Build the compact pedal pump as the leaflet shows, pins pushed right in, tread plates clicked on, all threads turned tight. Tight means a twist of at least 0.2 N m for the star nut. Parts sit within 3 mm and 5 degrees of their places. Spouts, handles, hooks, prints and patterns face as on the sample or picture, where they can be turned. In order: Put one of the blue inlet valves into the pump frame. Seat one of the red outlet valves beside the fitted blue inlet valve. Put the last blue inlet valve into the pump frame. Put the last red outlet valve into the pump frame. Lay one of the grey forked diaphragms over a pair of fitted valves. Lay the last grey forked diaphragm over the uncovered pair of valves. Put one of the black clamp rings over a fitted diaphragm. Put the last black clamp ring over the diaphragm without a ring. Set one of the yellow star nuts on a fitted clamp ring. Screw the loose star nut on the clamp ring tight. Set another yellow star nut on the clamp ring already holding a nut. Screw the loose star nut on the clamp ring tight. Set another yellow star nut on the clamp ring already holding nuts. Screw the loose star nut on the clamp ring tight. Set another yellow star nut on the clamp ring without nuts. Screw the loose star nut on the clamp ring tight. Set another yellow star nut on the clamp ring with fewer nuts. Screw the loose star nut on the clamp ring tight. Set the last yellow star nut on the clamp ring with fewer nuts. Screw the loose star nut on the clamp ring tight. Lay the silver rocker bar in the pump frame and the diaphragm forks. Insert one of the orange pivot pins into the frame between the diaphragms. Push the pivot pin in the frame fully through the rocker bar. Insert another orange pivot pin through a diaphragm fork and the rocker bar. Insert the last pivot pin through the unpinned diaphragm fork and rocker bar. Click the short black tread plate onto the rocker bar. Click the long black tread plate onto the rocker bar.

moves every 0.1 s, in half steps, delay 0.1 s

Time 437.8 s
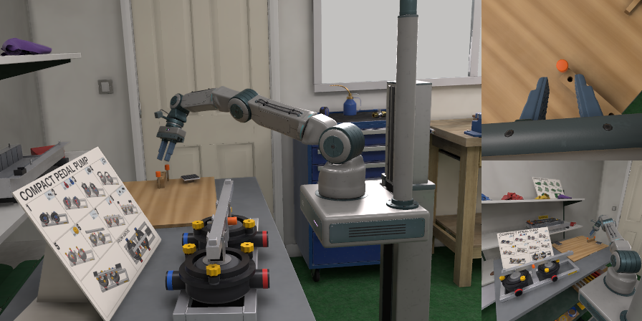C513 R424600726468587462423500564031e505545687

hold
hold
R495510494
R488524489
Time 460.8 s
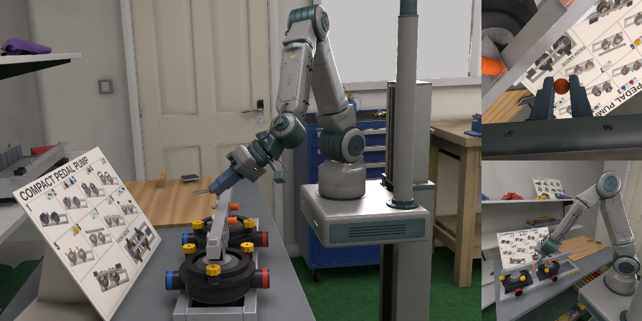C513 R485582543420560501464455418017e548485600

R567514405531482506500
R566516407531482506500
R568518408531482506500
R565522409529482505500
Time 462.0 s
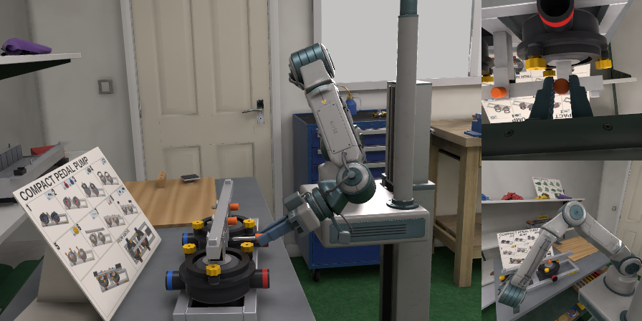C513 R506597501414551506494502400017e545510564

hold
hold
R493498500e490502503
R488496499
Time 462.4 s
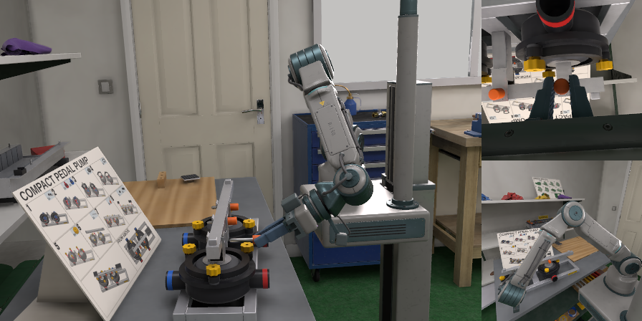C513 R505597501414551505495501400017e544510564

R486498499
R490500500
R490500500
R489498502
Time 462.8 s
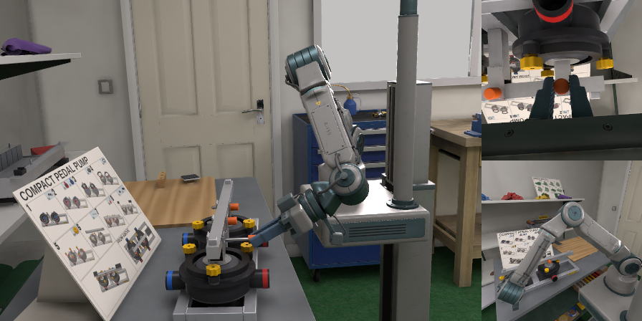C513 R503596501414551505495501400017e543510565

R486498502
R488500503
R492500501
R497500500502500501500
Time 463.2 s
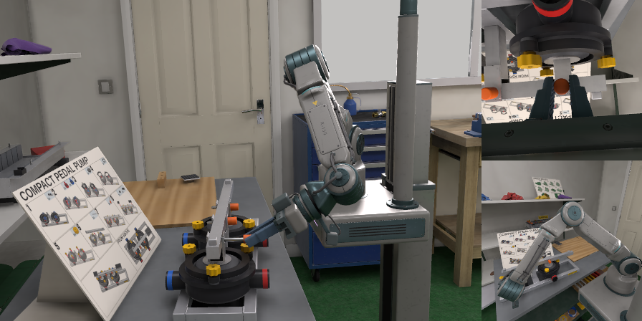C513 R500596501414551505494501400017e542510565

hold
hold
R492498501
R484498501
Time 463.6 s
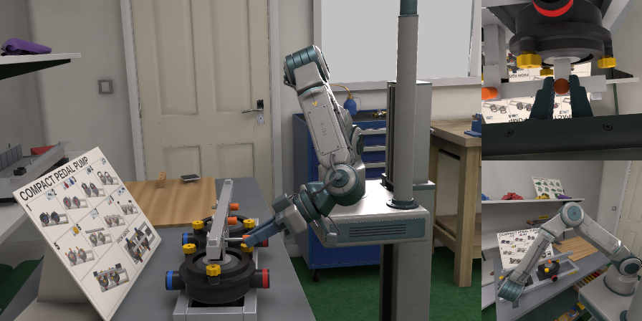C513 R500596501414550506495502400017e542510565

R479500501
R479500501
R480500500
R480498500
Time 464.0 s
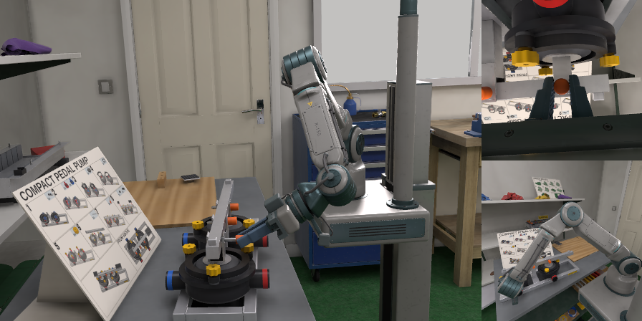C513 R496596501414550506494502400017e541511565

R480498503
R480498503
R480500503
R482500501
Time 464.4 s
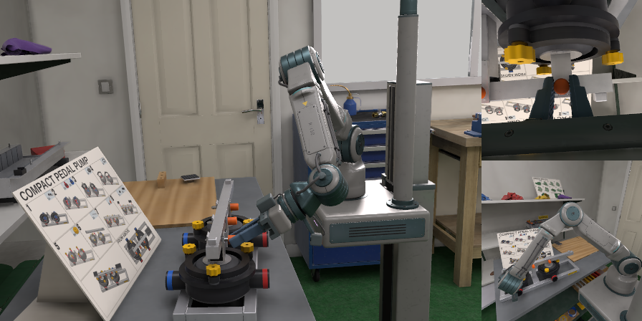C513 R491596502414551506494502400017e539511566

R489500502
hold
hold
R497498500500500500513
hold
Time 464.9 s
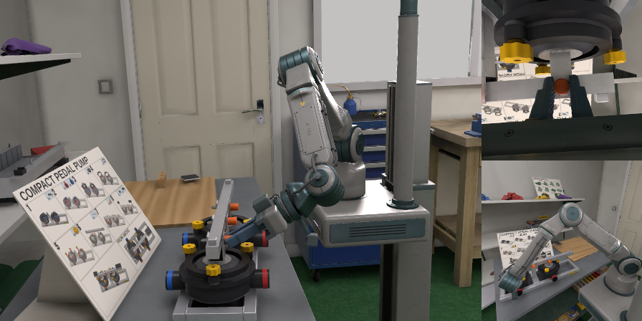C513 R490596502414550506495502400017e539511566

hold
hold
hold
hold
R516492499
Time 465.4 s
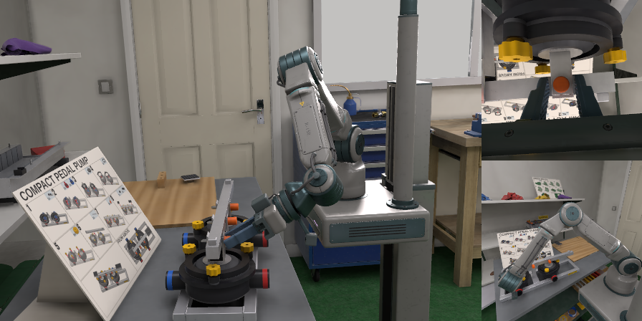C513 R490596502414550506495502400030e539511566

R530482500
R542470507496502499500
R541464522491504496500
R524460548485510493500
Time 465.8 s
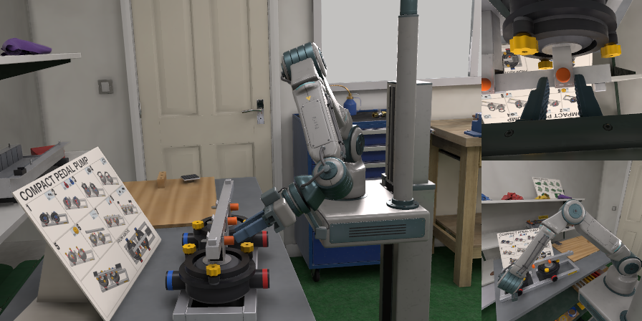C513 R497591503415552505493499400030e542506569

R504462574479514491500
R484466593471518488500
R473470605467522487503e503436598
R465474609464526485500
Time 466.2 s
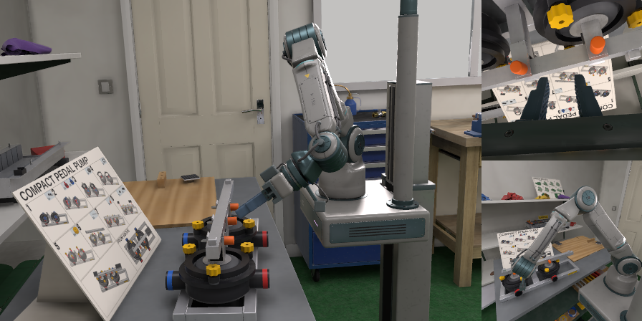C513 R496584521419559505481481404031e544493586

R462480609462530484504
R461482606462532484500
R460484608461534482504
R459486607462536481500
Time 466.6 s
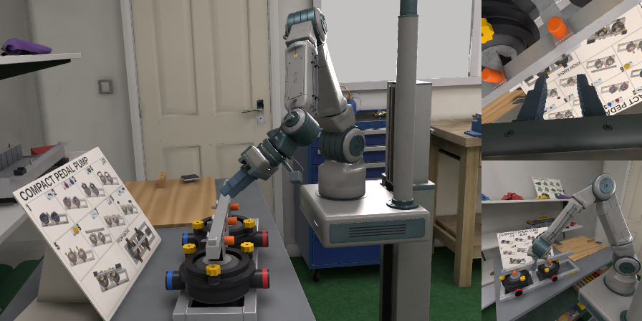C513 R488580543428569504457460419039e549483605

R461488606462538481504
R463490605465540480500
R461492604466542482505
R462492602466544482500
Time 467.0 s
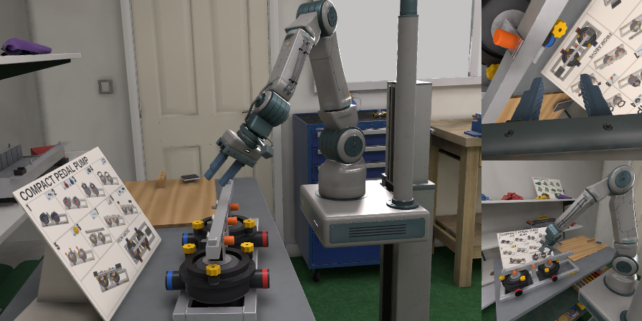C513 R480578565439579504432449448048e558478618

R465494602469544481505
R468494604470544480500
R467496606472546481505
R467496606472548481500
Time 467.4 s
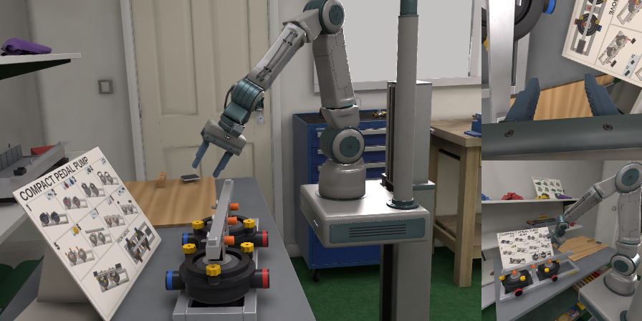C513 R473577586451587503414452484058e563477624

R468498604475548481505
R469496607477548480500
R471498611479550481505
R472500612480550480500
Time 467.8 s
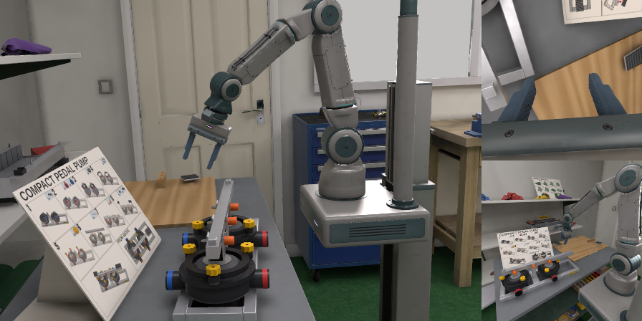C513 R467576608464593502409464523068e561477628

R472500612482550481504
R472500612485548481500
R474502613486548482504
R474502616491546483500
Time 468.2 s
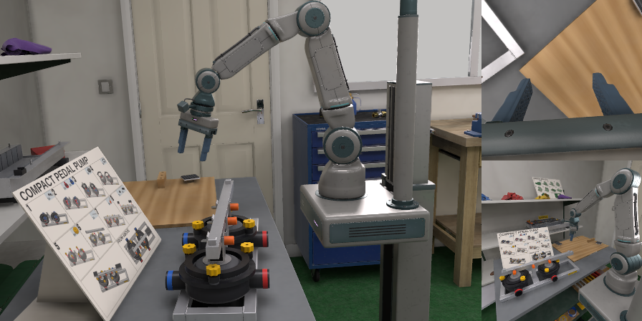C513 R461576631478598501420481557076e552479633

R476502617492544484500
R477504616492542484500
R478506614494540485503
R480506615495536486500
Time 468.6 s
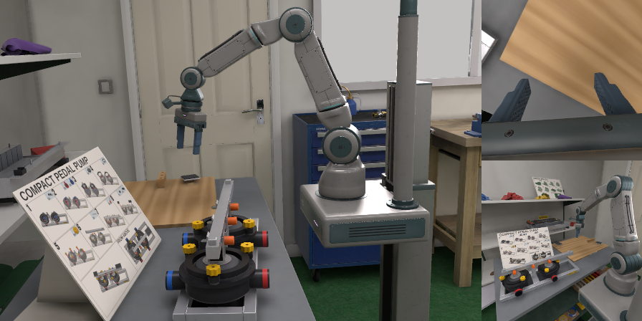C513 R456577654490599500439494579079e541483640

R483508615497534488500
R483510615498530489500
R483512615500526490500
R483512615500520493500
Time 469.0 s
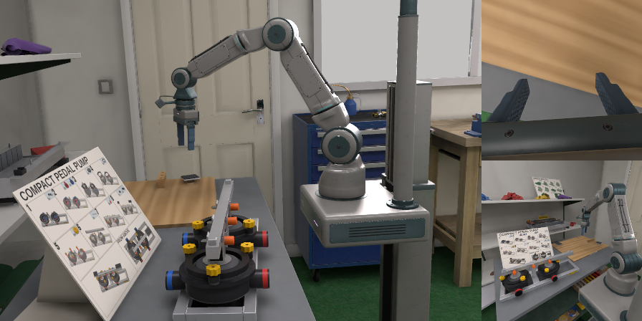C513 R452579678498600500457500590079e531490648

R484514616501514496500
R487518616
R487522616
R488524614
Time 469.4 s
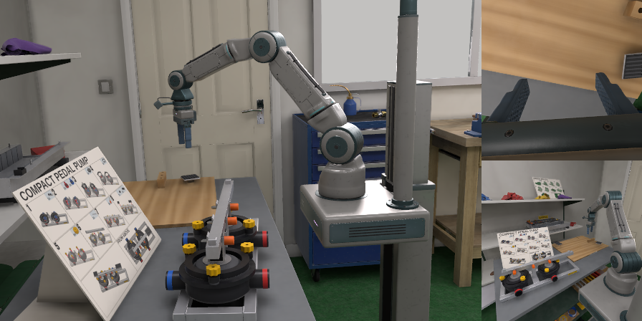C513 R450582702500600500463500593079e522499660

R489528613
R491536611
R492544610
R494554604
